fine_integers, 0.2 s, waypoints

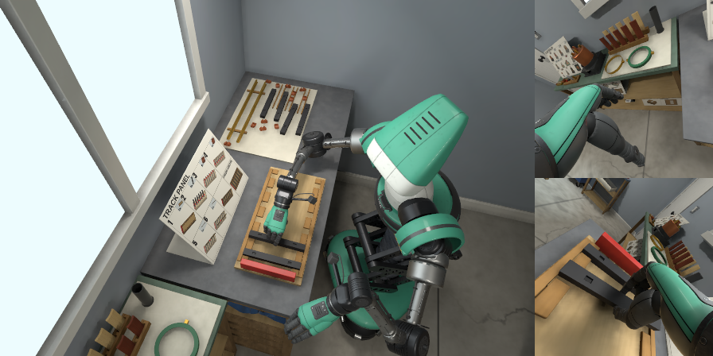R 545 41 848, 15 14 -98, 39 90 18, 11, tips 15 29 124, 16 63 125, 7 45 62, -10 42 56, -22 42 51. L 515 386 1026, 1 -1 -100, -99 -17 -1, 96, tips 15 12 123, 21 -106 124, 4 -106 125, -13 -107 122, -28 -104 102. Base. Camera 662 646 2046, -8 -60 -80, -99 14 0
54524,4087,84842,6266,29476,2499,1079,1508,2851,12375,1579,6323,12503,681,4537,6232,-997,4206,5601,-2188,4185,5082,51505,38607,102611,-24027,20220,-192,9600,1509,1199,12309,2110,-10567,12423,397,-10621,12530,-1254,-10690,12154,-2815,-10438,10221,0,0,0

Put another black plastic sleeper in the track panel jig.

54268,3458,84119,6612,30278,2477,0,1571,4215,12005,1687,5119,12156,679,4410,6320,-951,4084,5697,-2135,4143,5109,51494,38601,102622,-23977,20314,-158,9600,1506,1199,12309,2112,-10567,12423,397,-10621,12530,-1256,-10690,12154,-2816,-10438,10221,-51,-33,-2
